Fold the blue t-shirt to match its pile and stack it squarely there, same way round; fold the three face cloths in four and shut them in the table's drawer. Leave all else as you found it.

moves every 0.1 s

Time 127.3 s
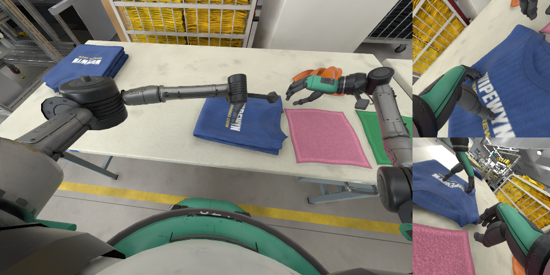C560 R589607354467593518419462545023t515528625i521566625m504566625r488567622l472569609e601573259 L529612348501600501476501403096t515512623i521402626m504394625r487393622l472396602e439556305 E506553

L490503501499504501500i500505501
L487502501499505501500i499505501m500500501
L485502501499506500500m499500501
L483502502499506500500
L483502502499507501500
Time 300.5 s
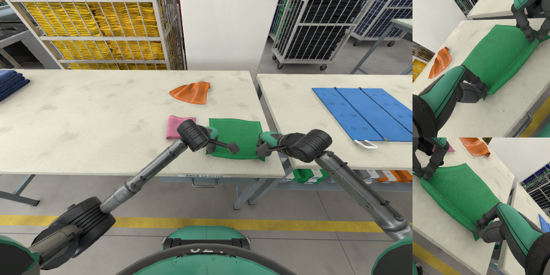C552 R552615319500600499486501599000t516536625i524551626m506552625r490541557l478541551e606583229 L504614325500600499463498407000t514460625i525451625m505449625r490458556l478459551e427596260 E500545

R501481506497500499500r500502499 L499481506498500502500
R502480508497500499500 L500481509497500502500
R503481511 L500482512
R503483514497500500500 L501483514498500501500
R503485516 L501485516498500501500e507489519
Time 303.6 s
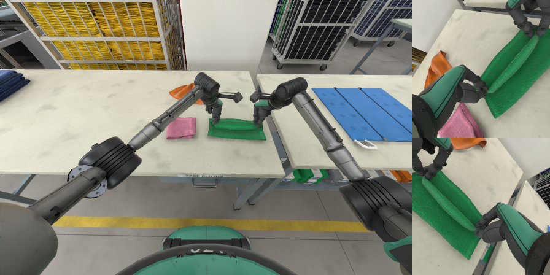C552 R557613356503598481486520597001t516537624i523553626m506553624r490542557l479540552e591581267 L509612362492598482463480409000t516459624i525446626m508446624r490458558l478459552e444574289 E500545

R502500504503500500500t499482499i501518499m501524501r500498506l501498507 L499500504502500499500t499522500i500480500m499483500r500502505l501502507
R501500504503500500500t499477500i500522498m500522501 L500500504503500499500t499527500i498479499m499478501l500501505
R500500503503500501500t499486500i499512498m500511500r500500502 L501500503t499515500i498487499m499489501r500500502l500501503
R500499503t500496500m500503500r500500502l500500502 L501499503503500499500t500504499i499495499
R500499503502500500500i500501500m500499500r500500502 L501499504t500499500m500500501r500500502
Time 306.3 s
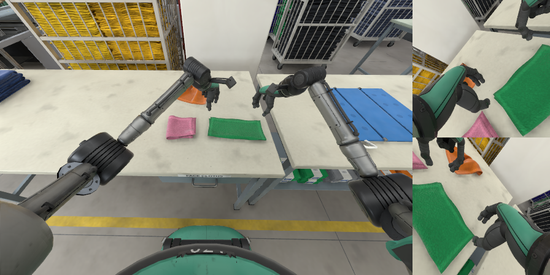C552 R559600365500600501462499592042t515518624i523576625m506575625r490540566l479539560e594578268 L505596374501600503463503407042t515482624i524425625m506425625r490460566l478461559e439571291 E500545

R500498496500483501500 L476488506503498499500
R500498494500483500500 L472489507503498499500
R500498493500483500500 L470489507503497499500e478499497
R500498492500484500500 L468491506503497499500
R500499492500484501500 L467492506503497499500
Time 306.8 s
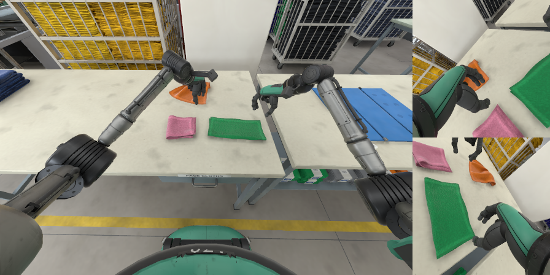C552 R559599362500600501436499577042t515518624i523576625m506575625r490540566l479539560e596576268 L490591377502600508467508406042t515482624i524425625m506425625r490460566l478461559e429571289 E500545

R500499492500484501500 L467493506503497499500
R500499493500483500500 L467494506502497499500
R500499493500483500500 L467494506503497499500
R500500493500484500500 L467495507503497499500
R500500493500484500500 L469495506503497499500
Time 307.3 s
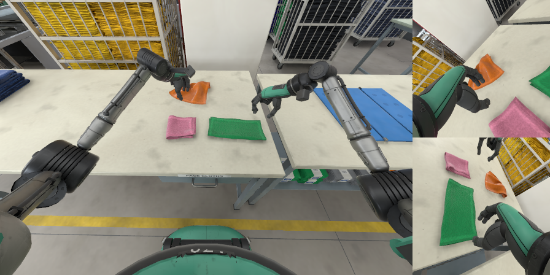C552 R559599358499600501417499556042t515518624i523576625m506575625r490540566l479539560e597574269 L473588381504599513472514405042t515482624i524425625m506425625r490460566l478461559e420572286 E500545

R499501494500484500500 L470496505503497499500
R499503494500483500500 L470496505504497499500
R499506493500483500500 L470496506504497499500
R499507494500484500500 L470497506504497499500
R498507494500484500500 L470497506504497499500
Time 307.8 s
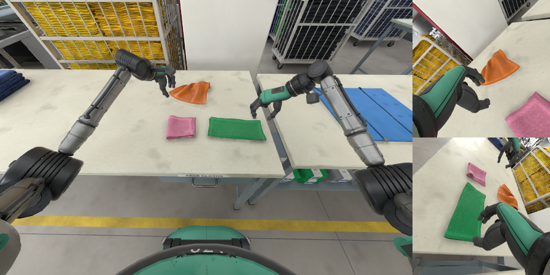C552 R558602355499600500404499529042t515518624i523576625m506575625r490540566l479539560e595573272 L458586385505598520478521405042t515482624i524425625m506425625r490460566l478461559e412572282 E500545

R499507495500485500500 L472497505504497500500
R499507496500487500500 L476498504504497500500
R499506497500491500500 L482499502503498499500
R499504497500493500500 L487500502502499499500
L494500501
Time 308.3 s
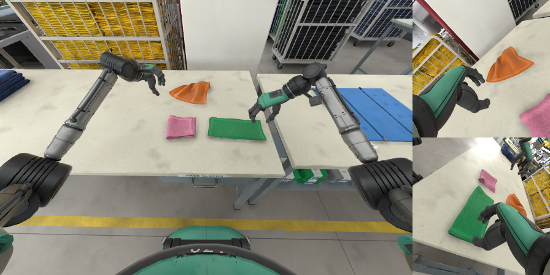C552 R558605353499600500401499511042t515518624i523576625m506575625r490540566l479539560e593572274 L448585387505596526481526405042t515482624i524425625m506425625r490460566l478461559e407572278 E500545

L498500500
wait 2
R499502500
R498504500
R497508499499499500500
R496511499
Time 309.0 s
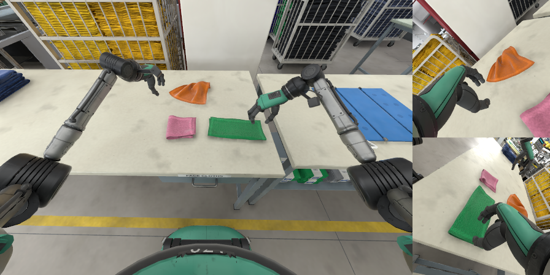C552 R557606353499600500401499510042t515518624i523576625m506575625r490540566l479539560e593573274 L448585387505597526481526405042t515482624i524425625m506425625r490460566l478461559e407572278 E500545

R497513499500499500500
R497514500
R498514500
R499513500
R500509500
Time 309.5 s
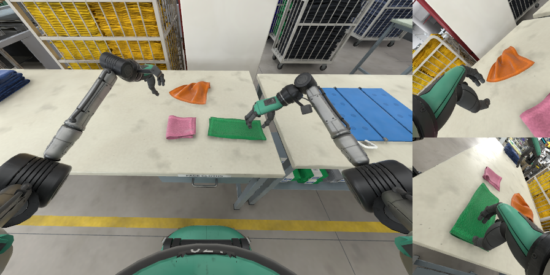C552 R556614353499600500400499509042t515518624i523576625m506575625r490540566l479539560e591575273 L448585387505597526481526405042t515482624i524425625m506425625r490460566l478461559e407572278 E500545

R500506500
hold
hold
hold
R500501500
R500502500
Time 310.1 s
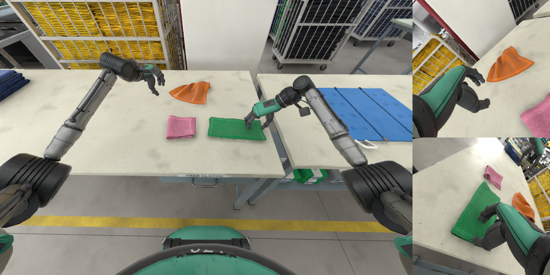C552 R556615353499600500400499509042t515518624i523576625m506575625r490540566l479539560e591575273 L448585387505597526481526405042t515482624i524425625m506425625r490460566l478461559e407572278 E500545

R500503500
R500503499
R500504499
R500504500
R500503500
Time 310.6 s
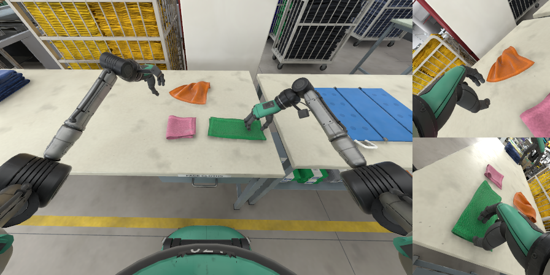C552 R556617353499600500400499509042t515518624i523576625m506575625r490540566l479539560e591576273 L448585387505597526481526405042t515482624i524425625m506425625r490460566l478461559e407572278 E500545

R500503500t500503500i500499500m500499500
R500504500t500507499i500497500m500497499r500500497l500500498
Rl501500497
Rm500498500
Rt500502500r500500497l501500497
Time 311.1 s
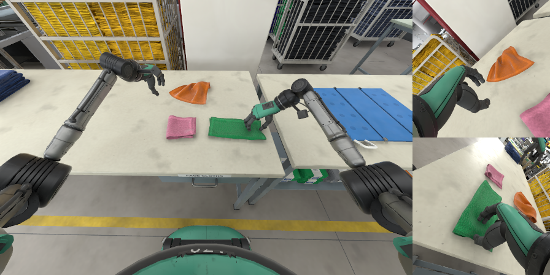C552 R556618353499600500400499509035t515524623i524573625m506573624r490540563l479539557e591576273 L448585387505596526481526405042t515482624i524425625m506425625r490460566l478461559e407572278 E500545

R500503500t500500501
Rt500499501r500501498l500501499
Rr499501500
Rr499500501l500500501
Rr500500502l500500502
Rt501506499i500496500m500496500
Rt501517496i499491499m500491498r500500499l500500499
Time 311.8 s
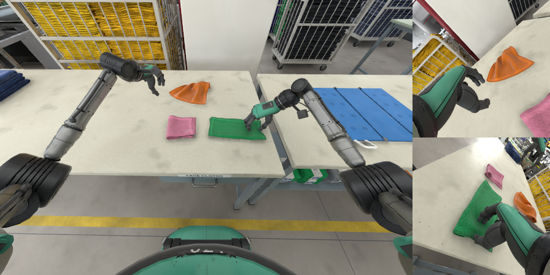C552 R556618353499600500400499509034t515524624i524572625m506572625r490541563l479540557e591576273 L448585387505596526481526405042t515482624i524425625m506425625r490460566l478461559e407572278 E500545

Rt503528491i499486497m500486496r500500497l500500498
Rt503527490i499485496m499486495
Rt502518493i499488497m499489497r500500497l501501498
R501503499i499490497m500490497r500501497l501501498
Rt500514494i499489497m500491497l501501498
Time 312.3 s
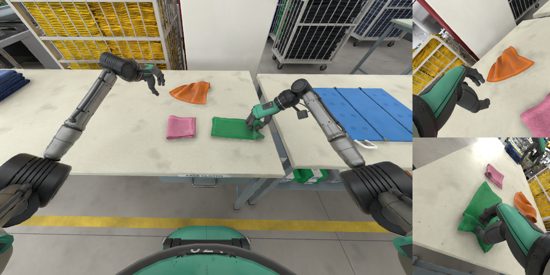C552 R556618353499600500400499509003t518544619i523562623m505560622r490541559l479540554e591576273 L448585387505597526481526405042t515482624i524425625m506425625r490460566l478461559e407572278 E500545

Rt500515494i499488497m500490497r500501498l500500498
Rt500516493i498488497m500489497r499501498l500501498
Rt500517492i498487496m500489496
Rt501519491i498486495m500488495l500501499
Rm499488495r500501499
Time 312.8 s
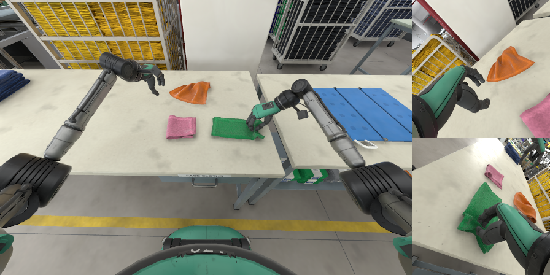C552 R556618353499600500400499509001t518543620i523560624m507559623r490542556l478542551e591576273 L448585387505596526481526405042t515482624i524425625m506425625r490460566l478461559e407572278 E500545

hold
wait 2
R500499500i498486495
R500498500499500499500
R500494500499500498500t500520491m500488495
R498490500
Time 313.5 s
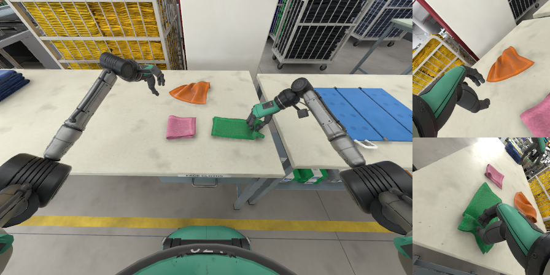C552 R556617353500600499400500509001t518543621i523560624m506558624r490543556l478542551e590575273 L448585387505597526481526405042t515482624i524425625m506425625r490460566l478461559e407572278 E500545

R497485500500500498500i498486495
R495483500500499497500t500521490i498485495m499487494
R494482500500500497500
R492483500500500497500t500522489i497485494
R491484501499500497500i497484494m499486493
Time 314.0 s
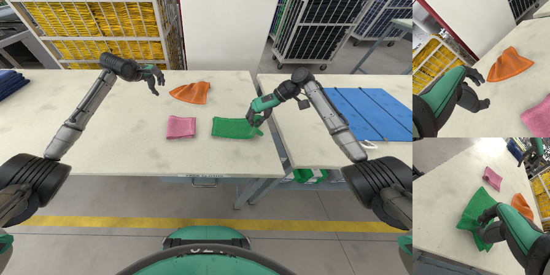C552 R553609353505600499401505509001t519543621i524560625m506558624r490543556l478542551e591573275 L448585387505597526481526405042t515482624i524425625m506425625r490460566l478461559e407572278 E500545

R489485501499500497500
R487486501500500498500
R485488501500500498500t500523489
R485489501500500497500
R484491501500500497500
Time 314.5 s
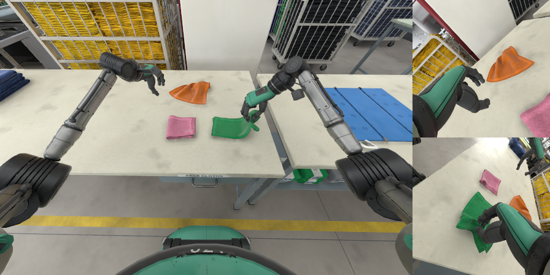C552 R547602354509600498401510509001t519543622i524559625m507558624r490543556l478542551e588571279 L448585387505597526481526405042t515482624i524425625m506425625r490460566l478461559e407572278 E500545

R483492501500500498500
R483494501500500498500
R482497502500500497500t500524488
R481499502500500497500
R481501501499500497500
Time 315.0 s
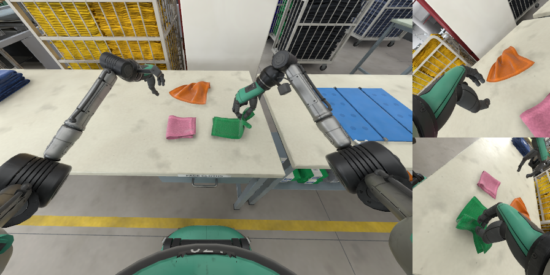C552 R538600355514599498401514509001t519543622i524559625m507558624r490543556l478542551e583570283 L448585387505597526481526405042t515482624i524425625m506425625r490460566l478461559e407572278 E500545

R482501501500500497500
R482502502500500497500
R482504502500500497500
R483508501500500497500
R485510501500500497500
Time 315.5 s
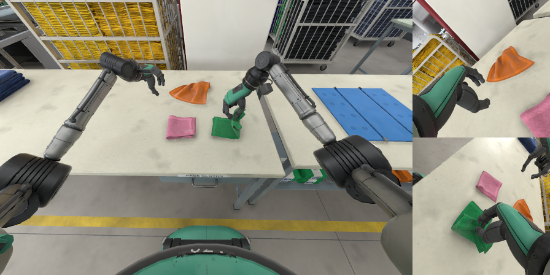C552 R529602356520598498402520508001t519543622i524559625m507558624r490543556l478542551e577570286 L448585387505597526481526405042t515482624i524425625m506425625r490460566l478461559e407572278 E500545

R487512501500500497500
R490514501500500497500m498486493
R492514500500500497500
R495513500500500497500
R497510500500500498500
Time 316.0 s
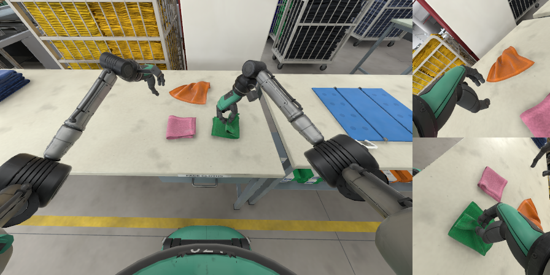C552 R524609356525597497404525508001t519543622i524559625m506557624r490543556l478542551e573570287 L448585387505597526481526405042t515482624i524425625m506425625r490460566l478461559e407572278 E500545

R498507500
hold
hold
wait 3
R499500500500500501500t500520491i498487495m500489495r500500501
R497500500500500502500t498502499i499500499m500502499r500499504l501499503
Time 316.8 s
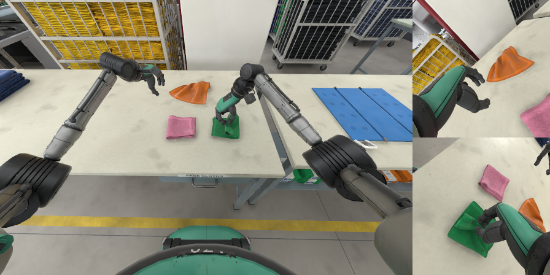C552 R524611357525597497404525508001t519542622i524559625m506557624r490543556l478542551e572571287 L448585387505597526481526405042t515482624i524425625m506425625r490460566l478461559e407572278 E500545

R496500500500500503500t497480502i500514500m501517501r500498508l501497505
R496500500500500503500t496472503i500519500m500521501r500499506l501498504
R496500500501500503500t497470502i500519500m501520501l500499502
R496500500501500503500t499485500i500509500m500509500r500500502l500500502
R496500500500500503500t500496500m500502500r500500502
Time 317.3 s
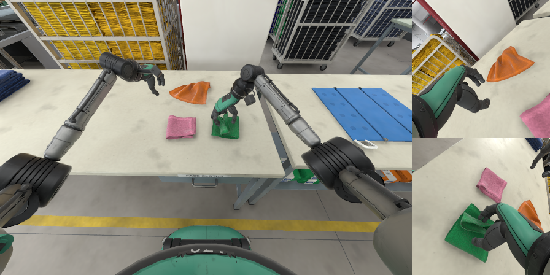C552 R521611357520598498402520508052t515513624i523580625m506580626r490541563l479539556e572572286 L448585387505597526481526405042t515482624i524425625m506425625r490460566l478461559e407572278 E500545

R496500500500500503500r500500502l500500502
R496501500500500503500m500499500r500500502l500500502
R497500500501500503500t500501500r500499501
R497500500501500503500r500499501
R497500500500500503500
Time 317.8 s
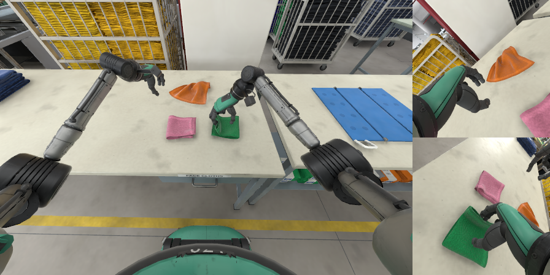C552 R519611357515599499401515508050t515514625i523579625m506579626r490540566l478539559e572573285 L448585387505597526481526405042t515482624i524425625m506425625r490460566l478461559e407572278 E500545

R496500500500500503500
R496500500500500503500
hold
R499500500500500501500
hold
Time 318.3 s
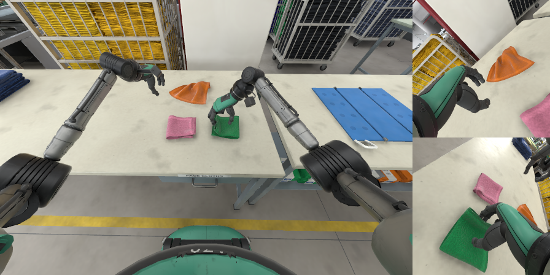C552 R518611357511599499401511508050t515515625i523579625m506579626r490540566l478539559e571574285 L448585387505597526481526405042t515482624i524425625m506425625r490460566l478461559e407572278 E500545

hold
R496499500500500501500t500503500i500497500m500497500 Lt500498500i500502500m500502500
R491498500501501502500t500505500i500495500m500495500 L500500500t500496499i500501500
R488492501501501503500i500495500m500495500 L501500501499500501500t500498500
R488485502501502505500i500499500m500498500 L503500501499501501500t500496499i500501500m500502499
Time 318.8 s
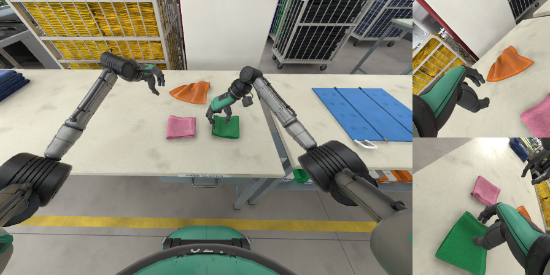C552 R514609357508600500401508509041t515519625i523575625m506575626r490540566l478539559e570574285 L448586387504597525481525405038t515479624i524426625m506427625r490460566l478461559e407572279 E500545

R493475502501505506500t501510498i500495499m500495498r500500498l501500499 L509500502498503501500t500493499i499504500m500504499r500500498l501499498
R499470502501509506500t500502500i500499500m500498500r499500500l500500501 L513500503497505500500t500501500i500501500m501500500r500500501l501500500
R502473504500513504500t500507499i500496500m500496499r500500499l500500499 L512500504496507501500t500503501r500500501l500500501
R500481506500515502500t499496501i500501501m500502501r500500501l500500501 L507502503495509501500
R497490507500516501500 L503502503495510501500m500499500
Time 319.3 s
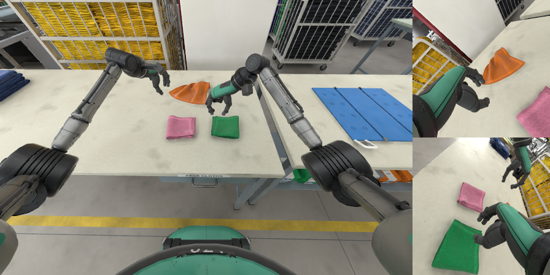C552 R512598360500600500404500529034t515524624i523572626m506572625r490540566l478539559e571573285 L453586388505598518470518406037t515479624i524427625m507427625r490460566l478461560e410570283 E500545

R495494509500517501500 L500503503496509501500
R493497510500517500500t500498500 L499503504496509502500
R491497512500517500500 L499504503496509502500
R489498513501517500500 L499504503496508502500
R487498514501517500500 L498504502497508501500
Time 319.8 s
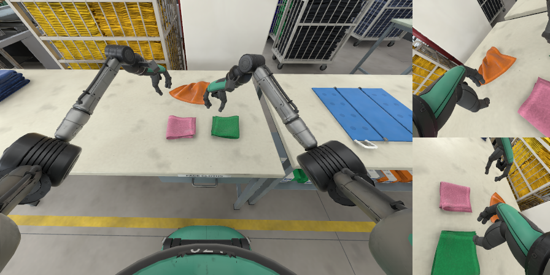C552 R508596366499600500417499556038t515520624i523573626m506574625r490540566l479539560e569574285 L452589390504599510455511411038t515480624i524427625m507427625r490460566l478461560e413566287 E500545

R485498514500517500500 L497504502497508501500
R484498514500517500500 L496505502497508502500
R483499515500517500500 L496506501497507502500
R483499516501517499500 L495506501497507502500
R482499517501517500500 L494505501498507502500
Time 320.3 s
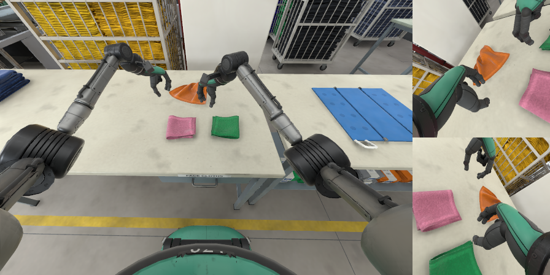C552 R500596374500600501438499578038t515520624i523573626m506574625r490540566l479539560e561572288 L450592390502600504443505418038t515480624i524427625m507427625r490460566l478461560e416563290 E500545

R481499516501516500500 L494505501498507501500
R482499515500515500500 L495505500498506501500
R484499514500513500500 L495505500498505501500
R489500511500510500500 L495503500499504501500
R492500507501507499500 L496502500499503501500
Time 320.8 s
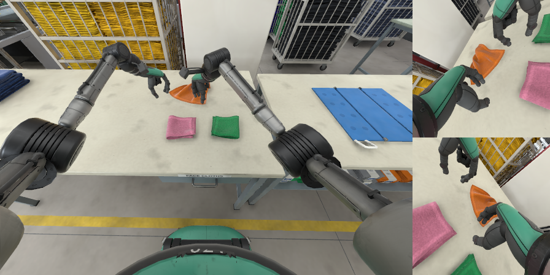C552 R492596381499600500457500590038t515520624i523573626m506574625r490540566l479539560e551567292 L447594390501600501436501423038t515480624i524427625m507427625r490460566l478461560e418560291 E500545

R496499503501504499500
hold
hold
R500500500
hold
B500501499
